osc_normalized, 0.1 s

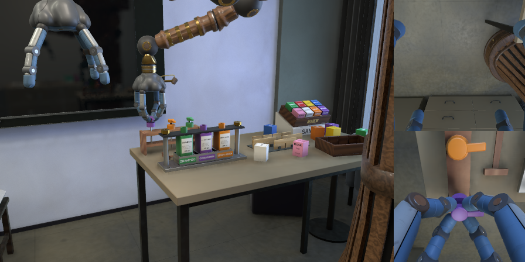R 784 -260 154, 0 0 -100, -12 99 0, 20, tips 0 -19 178, 20 0 178, 0 20 178, -20 0 178. L 651 265 360, 0 0 -100, 13 -99 0, 195, tips 0 110 179, 110 0 179, 0 -110 179, -110 0 179. Base. Camera -4 834 418, 45 -86 -24, -89 -46 0

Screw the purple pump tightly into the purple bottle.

[-0.002, 0.003, 0.122, 0.000, -0.002, -0.101, 0.95, 0.000, 0.000, 0.000, 0.000, 0.000, 0.000, 0.000, 0.000, 0.000, 0.000, 0.000, 0.000, -0.001, -0.002, 0.001, 0.000, 0.000, 0.000, -1.00, 0.000, 0.000, 0.000, 0.000, 0.000, 0.000, 0.000, 0.000, 0.000, 0.000, 0.000, 0.000, 0.000, 0.000, 0.000]
